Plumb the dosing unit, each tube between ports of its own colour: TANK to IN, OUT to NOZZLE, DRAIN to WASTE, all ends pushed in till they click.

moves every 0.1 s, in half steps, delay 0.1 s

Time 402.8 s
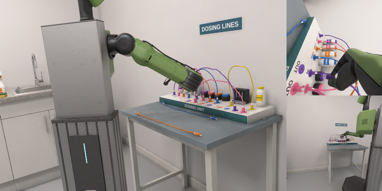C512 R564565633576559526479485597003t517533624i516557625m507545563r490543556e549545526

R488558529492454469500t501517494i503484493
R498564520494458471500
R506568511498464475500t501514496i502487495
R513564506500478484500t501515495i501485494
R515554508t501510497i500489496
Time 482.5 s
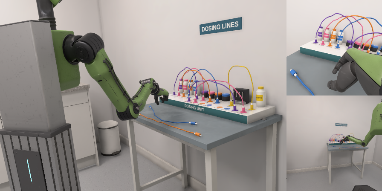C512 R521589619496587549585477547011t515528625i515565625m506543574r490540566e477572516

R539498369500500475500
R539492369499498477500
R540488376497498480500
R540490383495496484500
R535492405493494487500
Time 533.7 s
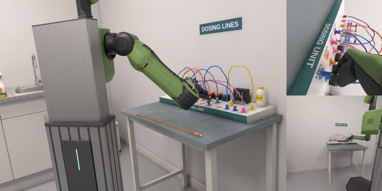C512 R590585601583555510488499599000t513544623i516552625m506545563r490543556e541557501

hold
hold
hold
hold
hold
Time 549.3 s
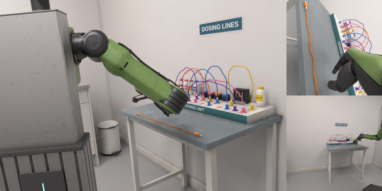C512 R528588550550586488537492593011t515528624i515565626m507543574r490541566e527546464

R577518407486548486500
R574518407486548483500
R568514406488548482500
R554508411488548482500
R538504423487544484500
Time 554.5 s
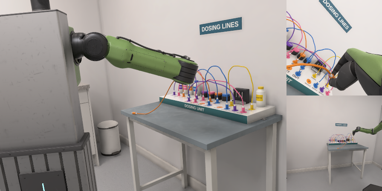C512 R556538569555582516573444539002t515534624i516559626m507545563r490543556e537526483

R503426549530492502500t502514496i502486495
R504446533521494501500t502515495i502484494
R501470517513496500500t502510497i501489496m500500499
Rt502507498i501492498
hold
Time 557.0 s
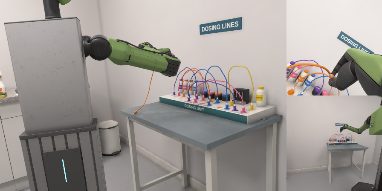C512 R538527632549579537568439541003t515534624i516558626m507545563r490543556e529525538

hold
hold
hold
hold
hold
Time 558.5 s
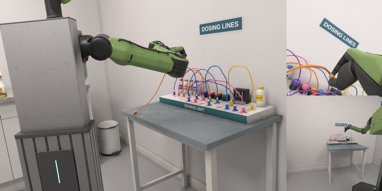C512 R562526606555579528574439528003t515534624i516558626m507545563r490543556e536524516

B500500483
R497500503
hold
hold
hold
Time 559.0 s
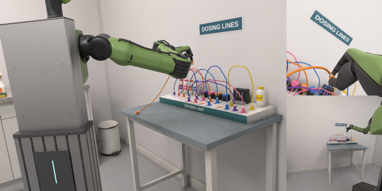C512 R565526602556579526575439526003t515534624i516558626m507545563r490543556e536525512

hold
hold
R500500500
R503504492507506502500
R510512482517512503500
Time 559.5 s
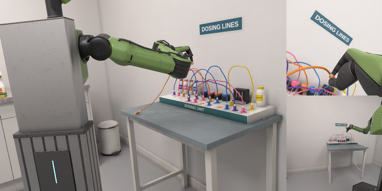C512 R565527601556579527575439524003t515534624i516558626m507545563r490543556e537524512

R517518469527520505500
R522524459534526503500
R523528455537528503500
R522532454540530503500t501510497i502490496
R522536454542532506500t501511497i502488496
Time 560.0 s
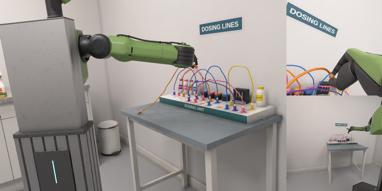C512 R571533592560571536578439489002t515534624i516558626m507545563r490543556e540511505

R523538452544532505500t501513496i502487495m500500499
R523542452544532508500t502511496i502489496
R521540455542532509500t502513496i502487496
R516540456539532512500t503512496i502489496
R512536461537530509500t502508498i501493498
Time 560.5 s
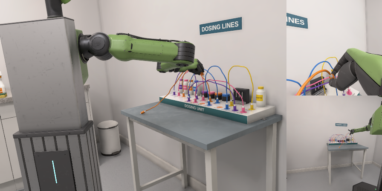C512 R576543580567560543573456447002t514534624i516558626m507545563r490543556e540513502

R508530468530526508500
R505522476521520505500m499500501
R502512487511510503500
hold
hold
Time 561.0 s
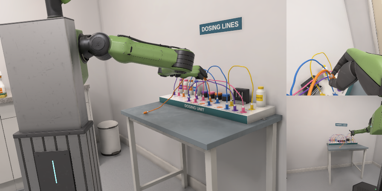C512 R578548575571556543566469431003t514534624i516558626m506545563r490543556e539518501

hold
R499502501
R499514501e500518500
R500532500e500536500
R500550500t503509498r500500501e500548500
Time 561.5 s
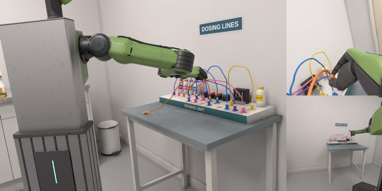C512 R578551575571556543566469431003t514534624i516558626m506545563r490543556e539522501

R501556501e499550499
R499554501e499550499
R499550501e500550500
R499548501e500548500
R499540501e500546503
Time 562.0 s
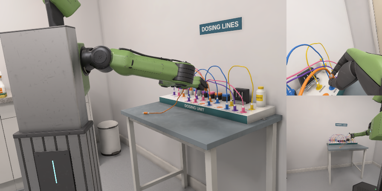C512 R578564575571556543566469432003t515534624i516558626m506545563r490543557e539534501

R499524501e500534503
R499506501
hold
hold
hold
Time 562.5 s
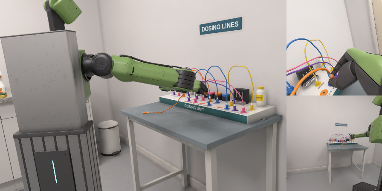C512 R578567575571556543566469431003t515534624i516558626m506545563r490543557e539538501

hold
R517482503500504497500
R535460505500508494500
R558434502499514490500
R572416497499518487500
R579404490502520487500
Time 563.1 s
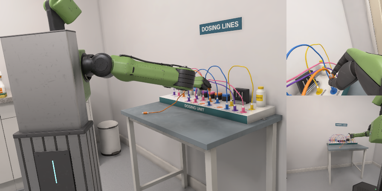C512 R587558575577553537559465427003t515534624i516558626m506545563r490543557e540535504

R577404481502522490500t503510497i501491497r500500499
R570418477504520493500t503512496i501489496
R553444482509514497500t503514495i502488495m500500499
R506500506510500502500t502515495i502486495
R457548528511486506500t502513496i502488496
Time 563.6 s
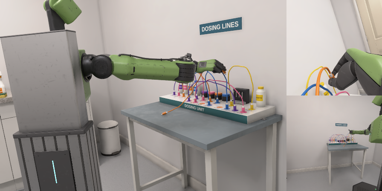C512 R604538571584547527545466418002t516535624i516558626m506545563r490543556e541530507

R439546534514484506500t501511497i501489497
R454518528518492507500t501507498i501492498
R497532517518502516500t501509497i501491497
R531572512515508524500t502508498i501492498
R532608513511506528500t502509497i502491497m500500501
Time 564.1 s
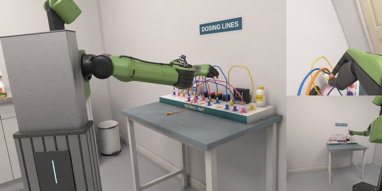C512 R596549578578550538553482417002t515534624i516558626m506545562r490543556e538541510

R514620517509502527500t502511497i502490497
R497618517508498523500t502513496i502488496
R494608517508498520500t502514495i502486495
R503588514508496514500t502516494i502485494m500500499
R513564513506494509500t502514495i502486495
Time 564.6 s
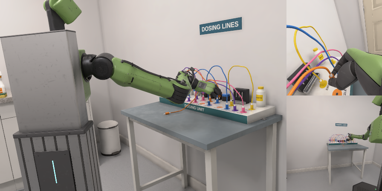C512 R598579582566562542554500416002t516535624i516558626m506545563r490543556e531556514

R510534507t501512496i501488496
R503510503501498501500t501507498i501492498
Rm500500501
hold
hold
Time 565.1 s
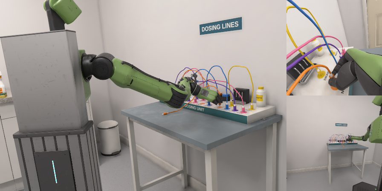C512 R600585584563563545556503417002t516535624i516559626m506545563r490543556e530557514

hold
R500498500
hold
hold
hold
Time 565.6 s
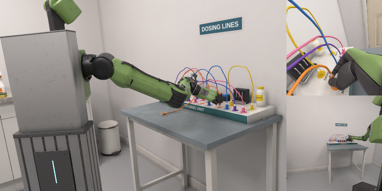C512 R600585584563563545556503417002t516534624i516559626m506545563r490543556e530557514

hold
hold
hold
hold
R500502500493492498500
R500506500487486498500
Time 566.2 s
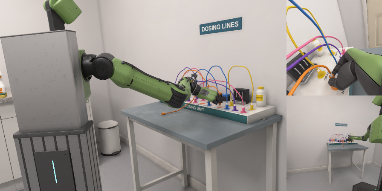C512 R600585584563563545556503417002t516534624i516559626m506545563r490543556e531557514

R500508500490488498500
R500508500496494499500
R500508500499496499500
R500508500t500507498r500500501
hold
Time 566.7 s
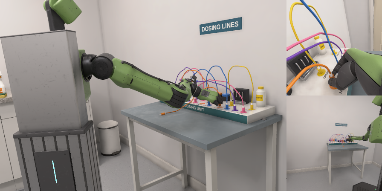C512 R600587584560565546563497422002t516534624i516559626m506545563r490543556e531557512

R500506500500500500500t499508498i501490497
Rt499510497i502489496
R500504500t499512496i502487495r500500499
Rt500514496i503486495
Rt500516494i502485494m500500499
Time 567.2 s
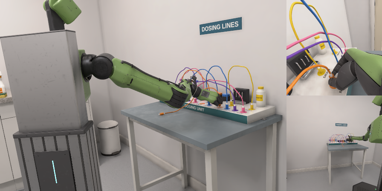C512 R600587584560565547563497422002t515534624i516558626m506545563r490543556e531557512

Rt501517494i503483494
hold
hold
R500508500i502483493
R500512500500498500500t502524490i504475488m500500501
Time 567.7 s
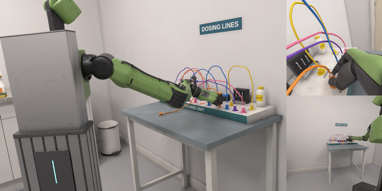C512 R600587584560565547563497422002t516535624i517558626m506545562r490543556e531557512

R501514499t502528488i505472486
R501516499499496501500t502528487
R501516499499498501500
Rt502528488m500500499
hold
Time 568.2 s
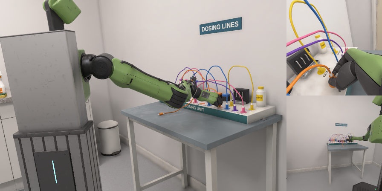C512 R599588584560564548565497424001t516536624i516558626m506545563r490543556e531557511

R503512500
Rt501521492i504478491
R500506500t500507498i501492498
R499502499497502500500t500499500i500501500
R500500500t500498500i499502500
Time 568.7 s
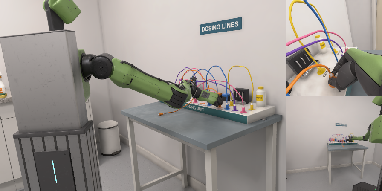C512 R599588584560564548564497424002t516535624i516559626m506545562r490543556e531557511

R500498500t500497500i499503500
R497492500501504501500t500496500i500504500
R494486500501508501500t499495500i499505499m500498504r500498504
R493482498503510503500t499497500m500499507r500497506
R493484498501508501500t499499500m500499505r500497507
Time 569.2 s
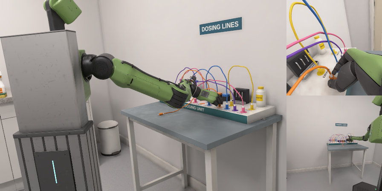C512 R599586583561565545561498421009t516529624i515564625m506544564r490542558e531557512

R496490499501506501500i500501500m500500503r500499506
R499496499i500499500m500500506r500500504
Rr500501503
hold
Rt500503500i500496500m500501502
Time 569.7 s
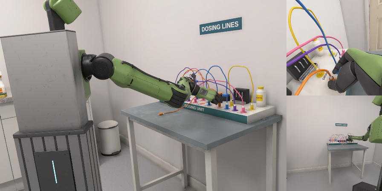C512 R598585583562565544558499419010t515529624i515565625m507543573r490540565e531557513

R503498503500498500500t500504500
R507498504500496500500i501495500
R507498504t500503500i501495500
Rt500503500i501495500
Rt499503500i500495500
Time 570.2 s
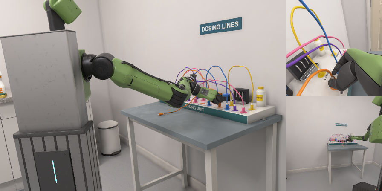C512 R599584584561565544560498420003t515533624i516559625m507544574r490541566e531557514

Rt499503500i500495500
Rt500503500i501495500
Rt500504500i501495500
R503502500t501506498i501493497
R504504501500498500500t502520493i503480491m500500497r500500497
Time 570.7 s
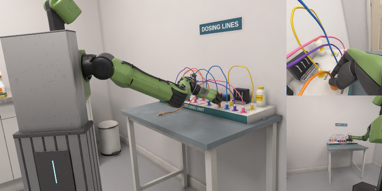C512 R599584584561565545560499420000t515535625i517554626m507544574r490541566e531557514

R503508500t504532485i506469483
R501512499500498500500t504534484i506466481m500500497
R501516499500498500500m500500497r500500497
R503522497500496500500m500500497
R504528496i506468481m500500497r500500497
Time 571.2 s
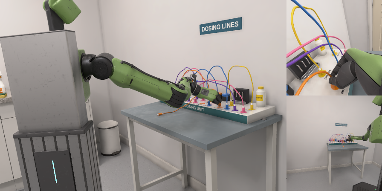C512 R600585584561564546561499421000t516537624i517551625m507544570r490541562e531557513

R504532496497498503500m500500497r500501497
R506536497497498503500
R507540496497496503500t504534483m500500497r500501497
R507542496
R507540496m500500497r500501498
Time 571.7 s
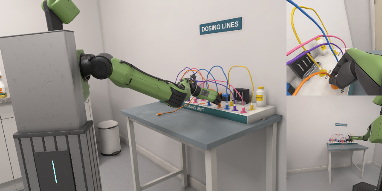C512 R599585584560563549564499423000t516536625i518550625m507544566r490542558e531557512

hold
hold
R514544489494504506500m500501499r500501499
R519548485
R517548486497504506500
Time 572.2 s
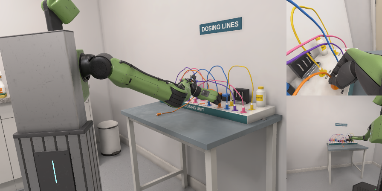C512 R600586583561563548563498422000t517537624i518550625m507545563r490543556e531557512

R513538490
R514538492496502504500
hold
hold
R506516500494504506500t501531486i505472485m500500501r500499501
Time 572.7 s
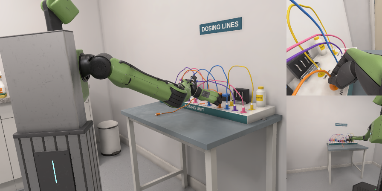C512 R600587583561563549563499422000t518537624i517550625m507545563r490543556e531557511

R498498507494506506500t500516494i502488494m500499505r500498504
R498494507t498498499i499507499m500499509r500497509
R496494501t499491500i498514500m500501508r500499507
R490492493500502497500t499489500i498514499m500500506r500499506
R480494486499502496500t499491501i498511500r500500503
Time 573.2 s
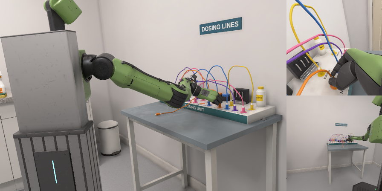C512 R599585583562565545560498420008t516531624i516563625m507545572r490541564e531557513

R475494480497504494500t499497500i499503500
R473492478497504494500m500499501
R482494487t500501500
hold
hold
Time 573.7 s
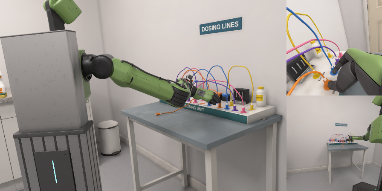C512 R594584580565563543559495419012t515528624i515566625m507543574r490541566e532556509

Ri500499500
R494498497500500500500
R478488488497502497500
R461478477493504493500
R457474472480494488500
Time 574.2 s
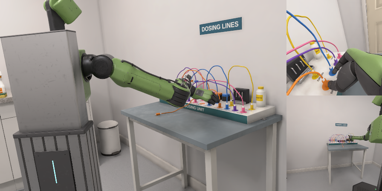C512 R591582578567562540557492418011t515528624i515565625m507543574r490541566e533554507

R459476475468480487500
R468480481462472487500
R472484488461472488500
R479488493466478491500
R486492497476484493500
